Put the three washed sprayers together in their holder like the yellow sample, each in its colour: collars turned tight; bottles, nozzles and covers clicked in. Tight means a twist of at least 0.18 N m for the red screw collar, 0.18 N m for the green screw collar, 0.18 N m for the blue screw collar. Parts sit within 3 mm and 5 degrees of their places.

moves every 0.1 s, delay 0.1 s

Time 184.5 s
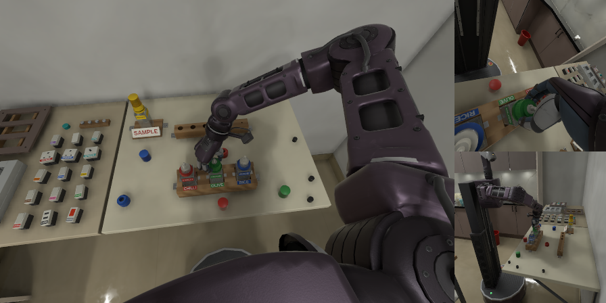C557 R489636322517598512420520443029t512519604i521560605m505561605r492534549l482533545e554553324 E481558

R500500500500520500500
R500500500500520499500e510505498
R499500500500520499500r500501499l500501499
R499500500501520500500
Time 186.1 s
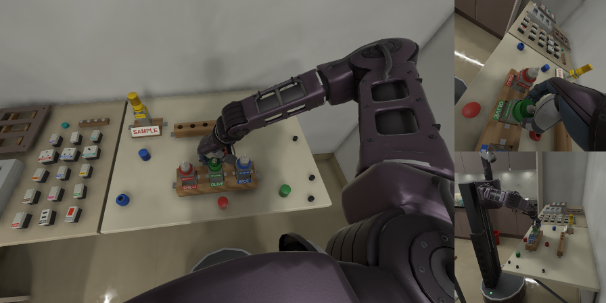C557 R489634322519598495404520522028t509519604i521559605m505560605r491536547l482535543e563557321 E481558

hold
R499503499500497499500
R499506499501494500500t513529490m499487495
R499509499500495500500
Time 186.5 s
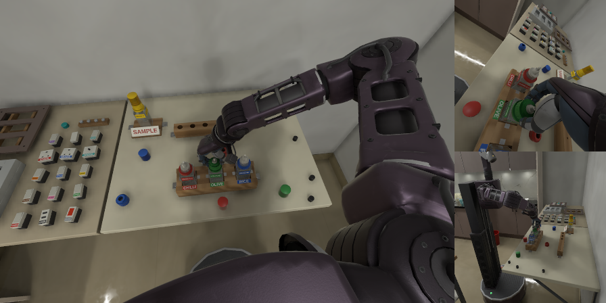C557 R489635322519598495404520518029t511518604i520559605m505559605r491536547l482535543e562557321 E481558

R500511499500498499500
R500512499t511529490i498486496m500490497
R501512499t503529491i498487497m501489497
R501511499
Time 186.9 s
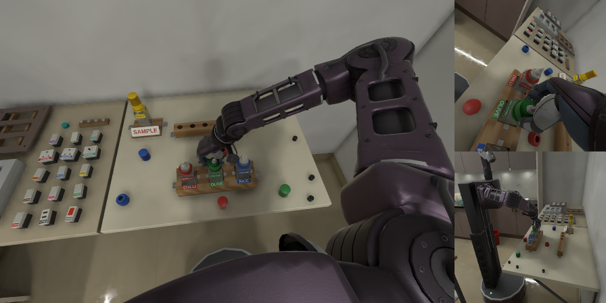C557 R488636323519598497403519515029t513516605i520557604m504557603r491536547l482535543e561557322 E481558

hold
R501508499
R501505499
hold
hold
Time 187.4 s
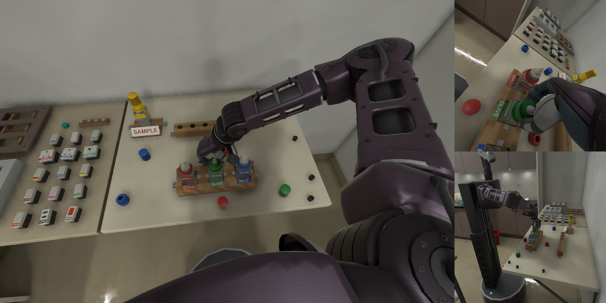C557 R488636323519598497403519515029t511516605i520557605m505557604r491536547l482535543e562557322 E481558

R501504498t504528492i499489497m500491497
R501502498499499499500t503524494i499491498m500493498
Rt503521495i499492498m500494498
Rt503518496i498493498m500494498
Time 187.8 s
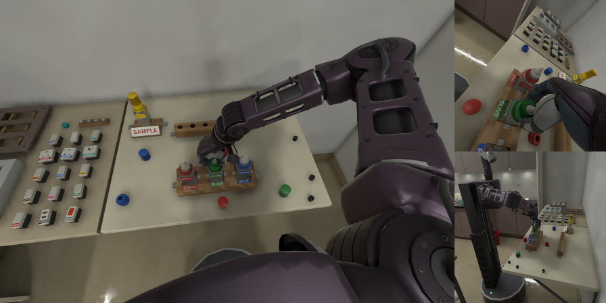C557 R489635322519598496403519515029t511516604i521558605m505557605r491536547l482535543e562557321 E481558

Rt502517496
Rt502515497i499493499m500495498
Ri499493499
R499500499500500500500t502514498
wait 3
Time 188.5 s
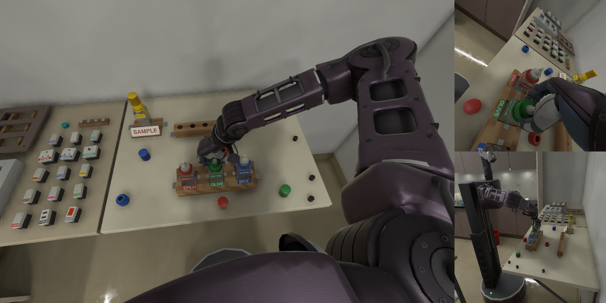C557 R489635322519598496403519515030t511516605i520559605m505558604r491536547l482535543e562557321 E481558

R499500499
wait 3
R500502499t501510498i499495499m500497499
R500503499500499499500t500503500i500498500m500499500
R500503499t500499500i500501500m500501500
R500503499500500499500t500497500i500504500m500504500
Rt500495500i500506500m500506500
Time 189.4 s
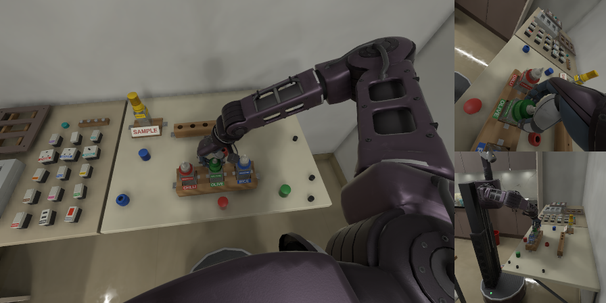C557 R489636322519598496403520514032t511514605i521560605m505558604r491536547l482535543e562557321 E481558

Rt501494500i500509500m500509501r500500503l500499503
Rt501497500i499509500m501511502r500498505
Rt501500500i499504500m501511502r500499503l500499505
Rm501511502r501498503
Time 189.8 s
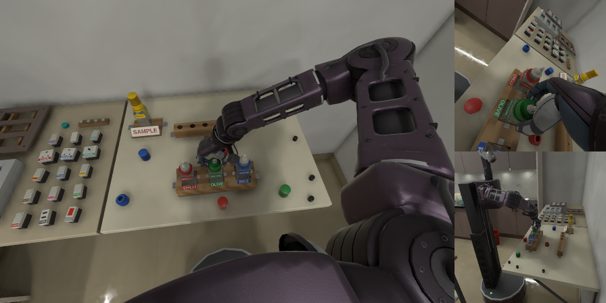C557 R489636322519598497403520514045t512510605i520569605m505565604r491535551l481534546e562557321 E481558

Rt501500500m500503500r501498503l501499503
R499490499t501497500i500503500m500501500
R500474499501498501500i500503500r500500502
R502480510501495504500l500500501
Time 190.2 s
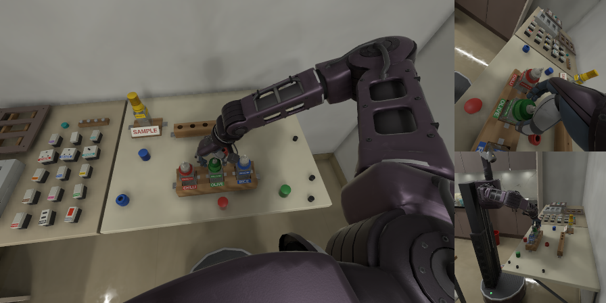C557 R489634322520598496403520514050t513509605i520570605m506572605r492533554l482533549e562557321 E481558

R506505526501492506500
R508528539500490507500r500501501
R509538544500489508500
R509540544501488508500
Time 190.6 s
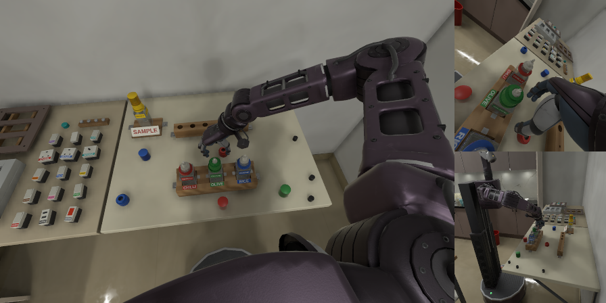C557 R491637333512599498401512503052t513508605i520572605m506572605r492534555l482533550e565556320 E481558

R509540543501488507500
R507539534501490506500
R505538521501493505500
R502527509501496503500
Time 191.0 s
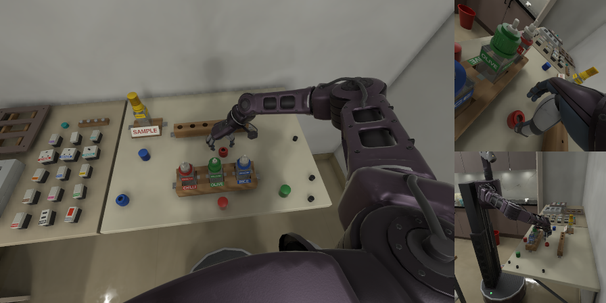C557 R494653349502600499401502489052t513508605i520572605m506572605r492534555l482533550e561573318 E481558

R500513502
R499502499
hold
R500500498500500500500
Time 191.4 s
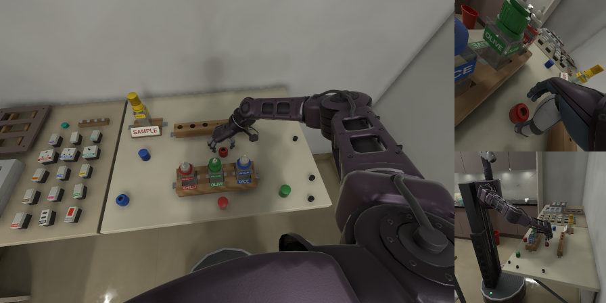C557 R495658350500600500401500486052t513508605i520572605m506572605r492534555l482533550e559580317 E481558

hold
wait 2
R499500499i500499500m500499500
R499506499t500504500i500495500m500495500
R499513499
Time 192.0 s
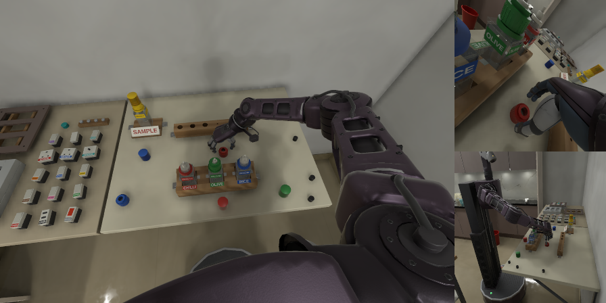C557 R495658350500600500401500486052t513508605i520572605m506572605r492534555l482533550e559581317 E481558

R499514499i500495500m500495500
R499511499t500504500i500495500m500495500
R500506499t500504500i500495500m500495500
R500502499500499500500i500495500m500495500
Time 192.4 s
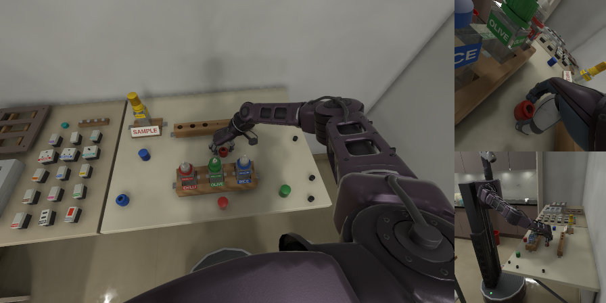C557 R495664350500600500401500486040t513512605i520565605m505565605r492534555l482533550e556585316 E481558

Rt500504500i500495500m500495500
R499499499500500500500t499505500i500495500m500495500
Ri500495500m500495500
Rt500501500i500499500m500499500
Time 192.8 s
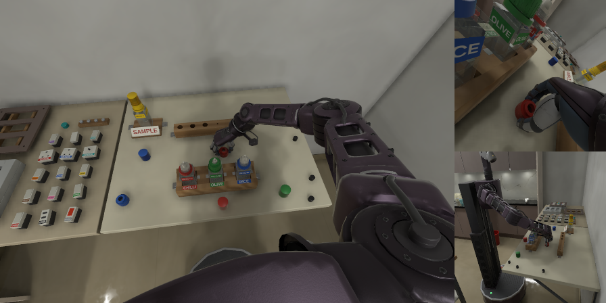C557 R495664350500600500401500486032t513515605i520559605m505560606r492534555l482533550e556585316 E481558

Rt501508498i500497499m500496498
Rt502516496i499495498m500494497r500500497l501500498
Rt502520495i499492498m499491497
hold
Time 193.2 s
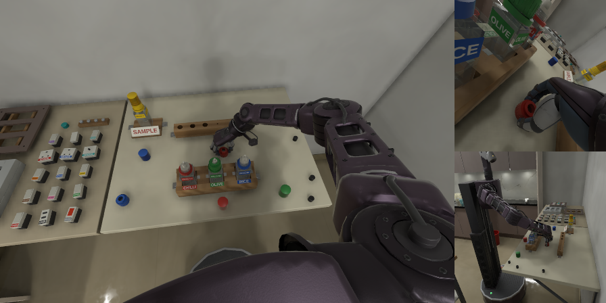C557 R495664350500600500401500486030t513517605i520559605m506559605r492534555l482533550e556585316 E481558

Ri499491498m499490497r499500498l500500498
R500499499t501518496m500490497r499500498
Rr500500498l500500498
hold
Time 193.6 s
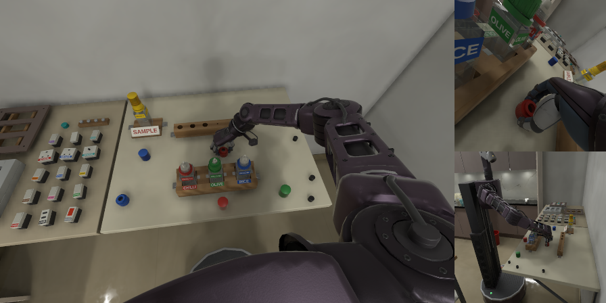C557 R495664350500600500401500486029t513517604i520558605m505559605r492534552l482533547e556585316 E481558

Rr500500498l501501498
hold
hold
R499486498501497500500r500501498l500500498e504488504
R498470497501493500500
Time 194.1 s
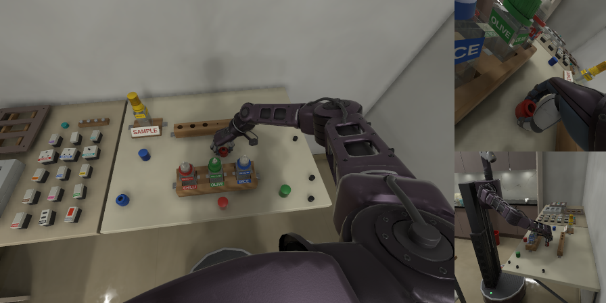C557 R495662350500600500401500485029t513517604i520558605m505559605r492534549l483534544e557583317 E481558

R494456493500488500500
R490452487499485500500
R484450482500483500500
R480452477500482500500t500518496r500501499l500501500e497473508
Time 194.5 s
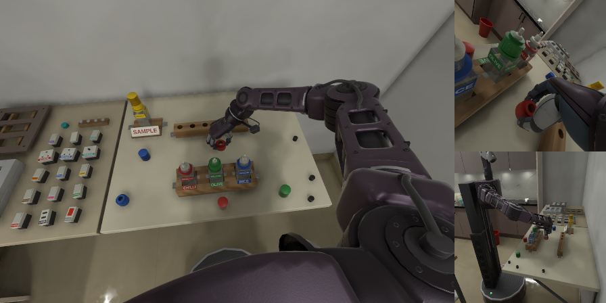C557 R492647347500600500405500469029t513517604i520558605m505559605r492535548l482534543e559576319 E481558

R476455472500482500500
R474459470499482500500
R472461468499483500500
R471463467500483500500
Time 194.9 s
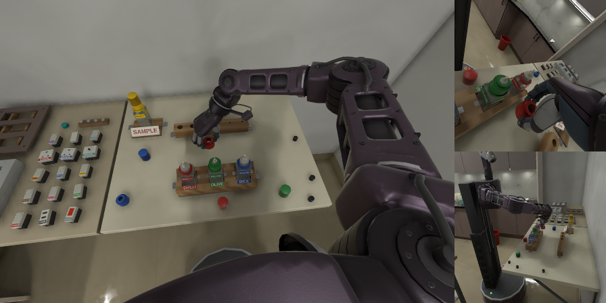C557 R483629337500600500416500446029t513517605i520558605m505559605r492536547l482534543e557566322 E481558

R470467465500482500500e478481507
R470473464500482500500
R474496469499483500500
R480518477499485500500
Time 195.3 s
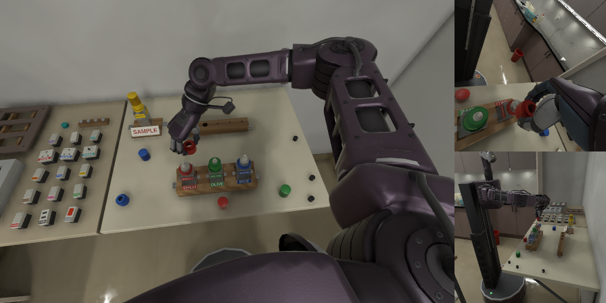C557 R471617323500600501431500427029t512517605i520558605m505559605r492536547l482534543e548559325 E481558

R489530488499490500500
R496528495
R500517498
hold
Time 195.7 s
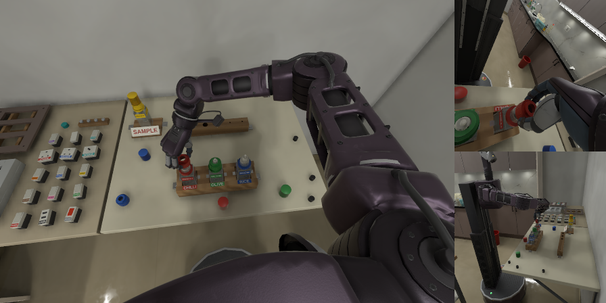C557 R467628319500600499440499420029t512517605i520558605m505559605r492536547l482534543e541566325 E481558

R500500499501500500500
hold
R499500499
hold
R499501498
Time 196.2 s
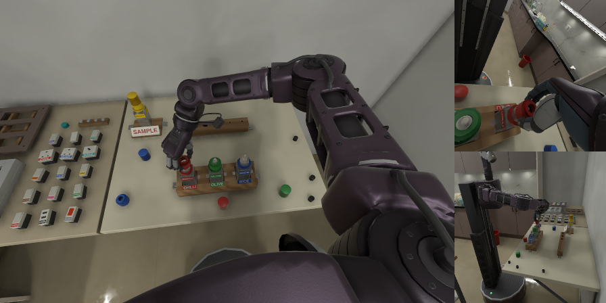C557 R467628319500600500440500420029t512517605i520558605m505559605r492536547l482534543e541566325 E481558

R499502497
R499504497
R499506498
R499506499
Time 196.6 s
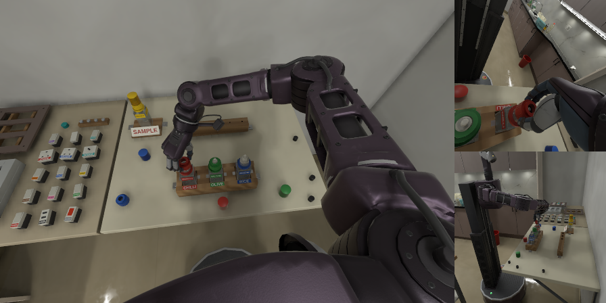C557 R467630319500600500440500420029t512517605i520558605m505559605r492536547l482534543e540567325 E481558

R498504499
R498503499
R499504499
R500506499t502518496l500501500
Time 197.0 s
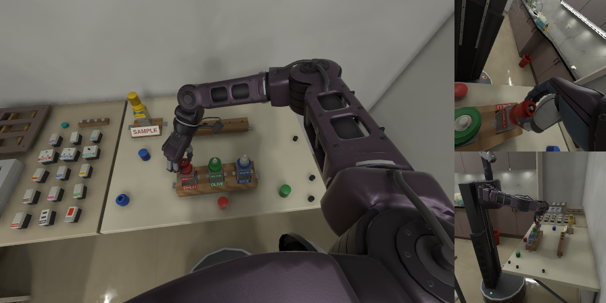C557 R467631319500600500440500420029t512517605i520558605m505559605r492536547l482534543e540568325 E481558

R500505499
R499499499
hold
hold
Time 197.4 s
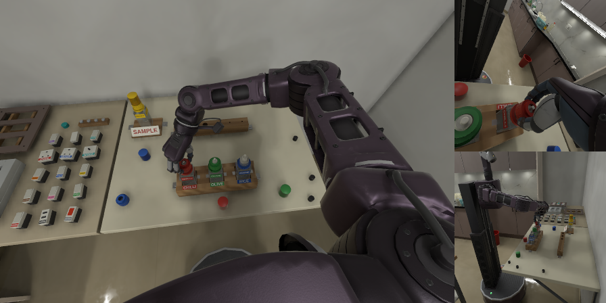C557 R467632319500600500440500420029t513517605i520558605m505559605r492536547l482535543e540569325 E481558

R500500499
hold
hold
R499500499500517500500
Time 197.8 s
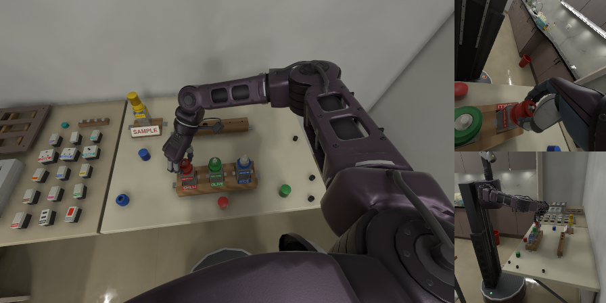C557 R467632319500600500440500420029t513517605i520558605m505559605r492536547l482535543e540569325 E481558

R499500500500533500500
R501500499500542500500e526487499
R501501499500543500500
R500501499500540500500
